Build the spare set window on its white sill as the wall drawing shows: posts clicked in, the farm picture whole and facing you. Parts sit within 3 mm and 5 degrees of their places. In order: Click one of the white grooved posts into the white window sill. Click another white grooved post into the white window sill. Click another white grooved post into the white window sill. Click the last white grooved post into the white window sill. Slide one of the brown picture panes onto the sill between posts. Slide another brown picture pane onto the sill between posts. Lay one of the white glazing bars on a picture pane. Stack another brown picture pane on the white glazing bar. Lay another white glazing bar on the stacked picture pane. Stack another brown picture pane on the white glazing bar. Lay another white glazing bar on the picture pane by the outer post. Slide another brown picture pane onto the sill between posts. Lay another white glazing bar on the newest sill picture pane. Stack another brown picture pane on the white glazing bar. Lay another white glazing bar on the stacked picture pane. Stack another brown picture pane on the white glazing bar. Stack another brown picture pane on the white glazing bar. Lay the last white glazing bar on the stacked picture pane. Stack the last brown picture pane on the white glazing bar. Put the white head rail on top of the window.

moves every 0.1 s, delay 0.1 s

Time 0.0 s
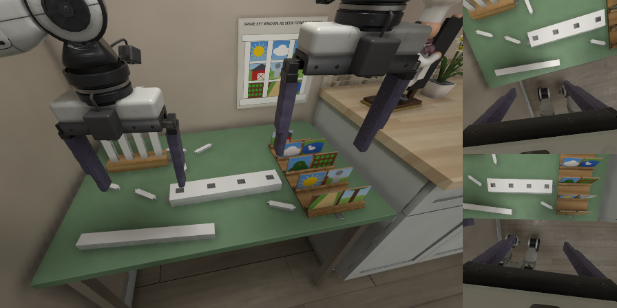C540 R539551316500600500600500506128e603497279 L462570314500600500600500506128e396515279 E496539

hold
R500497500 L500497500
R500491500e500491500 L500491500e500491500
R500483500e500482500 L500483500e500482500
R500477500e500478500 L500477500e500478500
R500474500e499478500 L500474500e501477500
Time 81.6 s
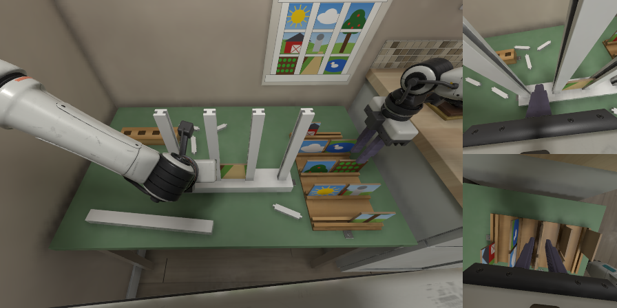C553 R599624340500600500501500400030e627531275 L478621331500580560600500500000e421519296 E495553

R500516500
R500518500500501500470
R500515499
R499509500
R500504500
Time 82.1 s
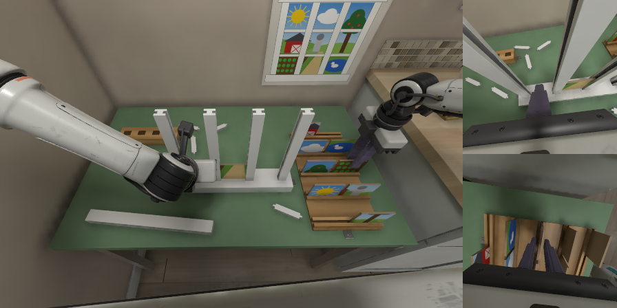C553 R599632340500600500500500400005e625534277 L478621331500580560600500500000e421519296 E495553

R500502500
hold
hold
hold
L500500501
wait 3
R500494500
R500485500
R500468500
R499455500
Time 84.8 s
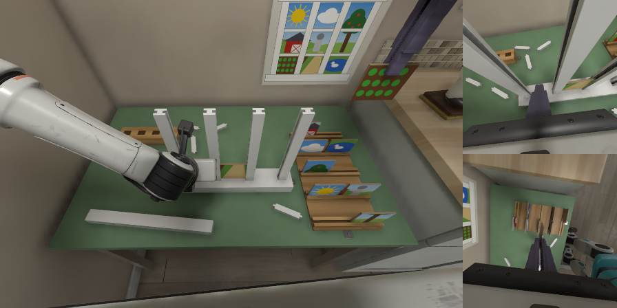C553 R572551338501600500500500400005e613503282 L478621331500580560600500500000e421519296 E495553

R445495496e473488517
R445495496e470488517
R445495496e468488516
R445495496e465489515
R445496496e463490514
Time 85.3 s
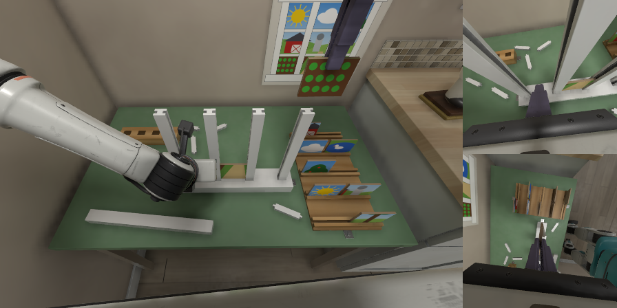C553 R541548336501600500500500400005e596496291 L478621331500580560600500500000e421519296 E495553

R444496496e460491513
R445495497e458492511
R445495496e456494509
R445496496e454495506
R445497496
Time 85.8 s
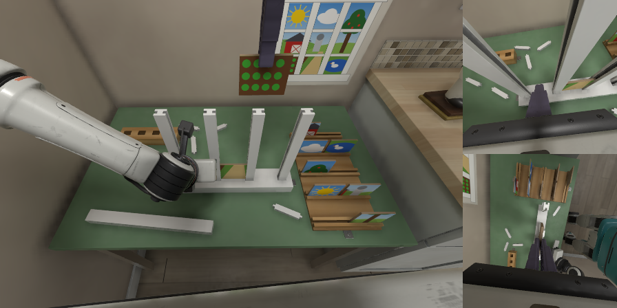C553 R511545334501600500500500400005e571493297 L478621331500580560600500500000e421519296 E495553

R445499496
R446503497
R449508497
R461515498
R476520499
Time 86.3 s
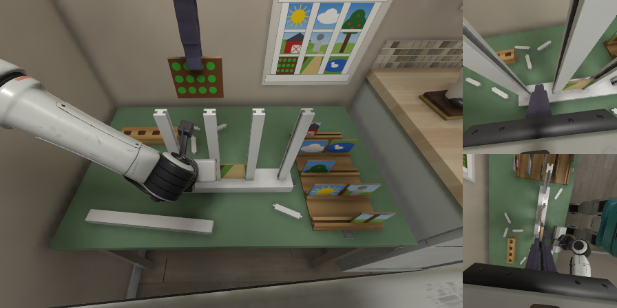C553 R482547332501600499500499400005e545496297 L478621331500580560600500500000e421519296 E495553

R489518500
R497512500
R500506500
hold
hold
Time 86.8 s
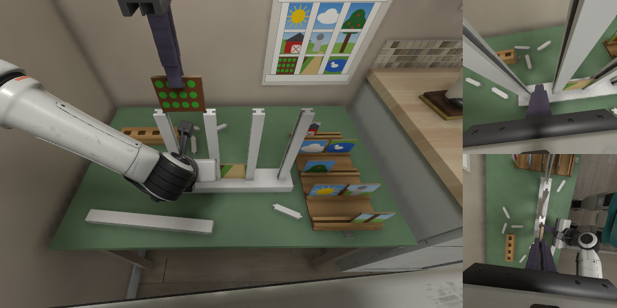C553 R477554332500600500500500400005e543498298 L478621331500580560600500500000e421519296 E495553

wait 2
R500500500500499500500
hold
R499501500499500501500
R499503500
R500505500500500500500
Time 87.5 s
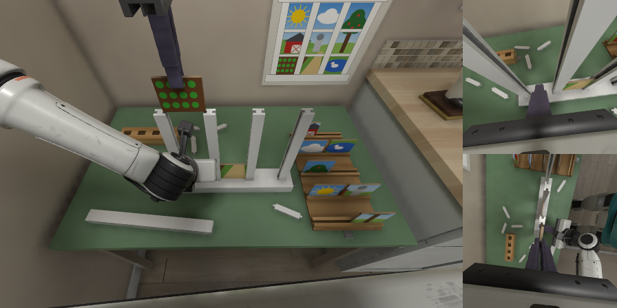C553 R477554332499600499500499400005e544499299 L478621331500580560600500500000e421519296 E495553

R501506500
R500504500
hold
hold
hold
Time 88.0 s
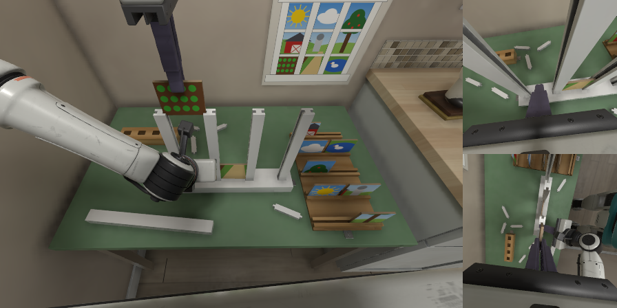C553 R477556332500600500501500400005e544499299 L478621331500580560600500500000e421519296 E495553

R500507500
R500517500
R500531500
R500542500e506514507
R500549500e505517508
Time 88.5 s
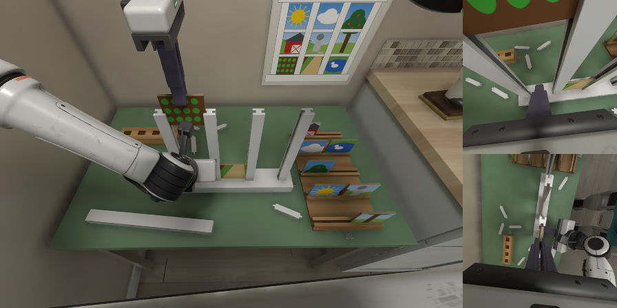C553 R477569332500600500501500400005e546503301 L478621331500580560600500500000e421518295 E495553

R500552500e504520509
R500552500
R500549500
R500540500
R500530500500500500514
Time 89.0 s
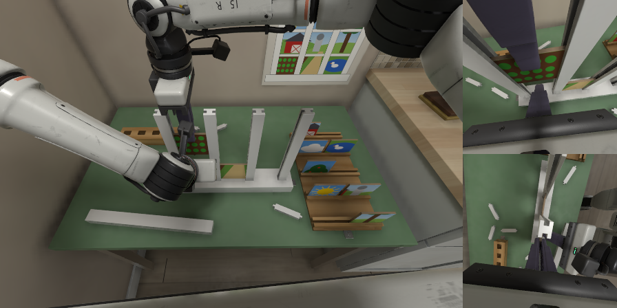C553 R477596332500600499501499400005e546515306 L478621331500580560600500500000e421519295 E495553

R500520500
R500511500
R500504500
hold
L500500500
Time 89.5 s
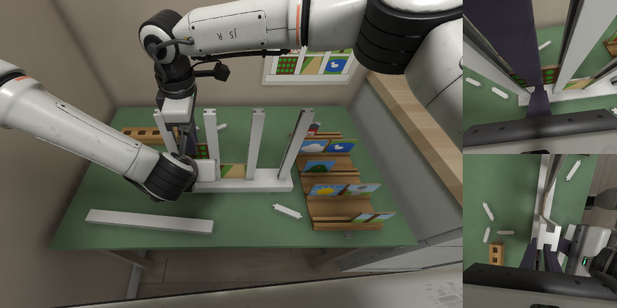C553 R477602332500600499501499400019e546518306 L478621331500580560600500500000e421519296 E495553

hold
hold
hold
R500493500 L500506500498500500500
R500486500 L500513500495500500500
